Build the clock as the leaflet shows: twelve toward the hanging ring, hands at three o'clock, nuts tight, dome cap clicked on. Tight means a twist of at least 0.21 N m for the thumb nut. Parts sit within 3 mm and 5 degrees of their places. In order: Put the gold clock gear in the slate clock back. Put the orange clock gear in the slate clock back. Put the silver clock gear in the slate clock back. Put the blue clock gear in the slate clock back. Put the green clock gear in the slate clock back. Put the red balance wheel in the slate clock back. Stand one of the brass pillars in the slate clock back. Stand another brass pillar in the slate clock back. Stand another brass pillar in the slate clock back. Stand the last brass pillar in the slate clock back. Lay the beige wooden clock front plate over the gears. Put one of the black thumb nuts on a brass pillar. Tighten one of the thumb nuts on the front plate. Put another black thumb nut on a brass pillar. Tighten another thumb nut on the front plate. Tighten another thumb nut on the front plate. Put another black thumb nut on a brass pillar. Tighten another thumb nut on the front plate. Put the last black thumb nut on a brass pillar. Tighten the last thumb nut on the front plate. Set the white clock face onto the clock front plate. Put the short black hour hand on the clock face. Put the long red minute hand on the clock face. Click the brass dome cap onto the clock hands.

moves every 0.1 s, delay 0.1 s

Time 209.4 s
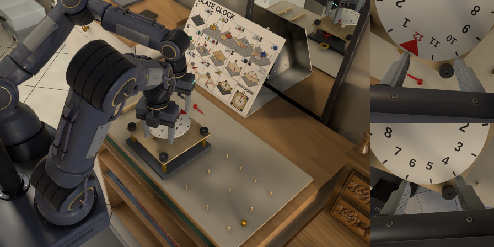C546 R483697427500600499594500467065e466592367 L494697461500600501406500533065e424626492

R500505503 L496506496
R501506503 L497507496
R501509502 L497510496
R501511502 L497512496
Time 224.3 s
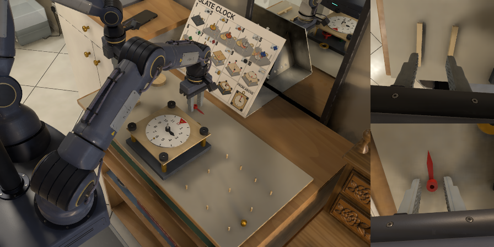C546 R511724490500600500423500436032e475629431 L446694500500600500565500424040e377598491

R500499499500500500468
hold
hold
hold
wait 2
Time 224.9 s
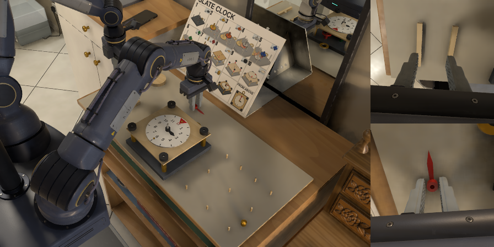C546 R511724490500600500423500436016e475630431 L446694500500600500565500424040e377598491

hold
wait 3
R499488499
R498477497500498500500
R493469487500488500500
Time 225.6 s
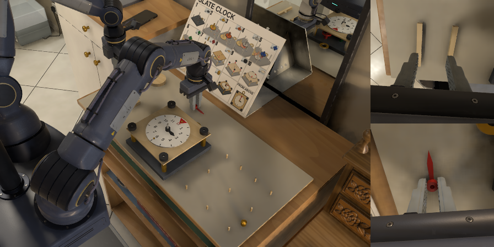C546 R511723490500600500423500436015e474629430 L446694500500600500565500424040e377598491

R488467475500477500500
R483470465500467500500
R480476459500461500500
R479479457499459500500
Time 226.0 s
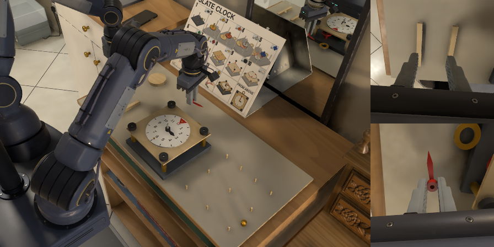C546 R507710481500600500447501415015e472614420 L446694500500600500565500424040e377598491

R479479457499459501500
R479479457499459501500
R479479457499459500500
R480480459499461500500
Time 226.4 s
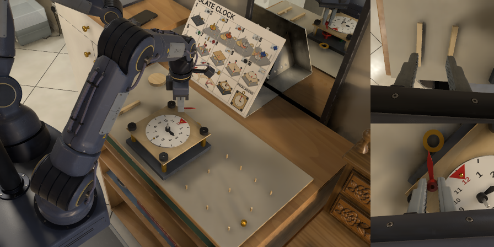C546 R497700462500600501508501400015e471601400 L446694500500600500565500424040e377598491

R482482462499464501500
R486490470499471501500
R490498480500480500500
R495506490500490500500
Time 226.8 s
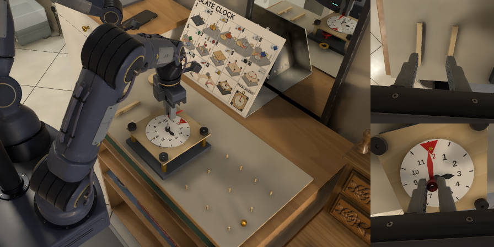C546 R490693447500600500558500418015e468594383 L446694500500600500565500424040e377598491

R498509496
R499507498
R499502499500500500500
hold
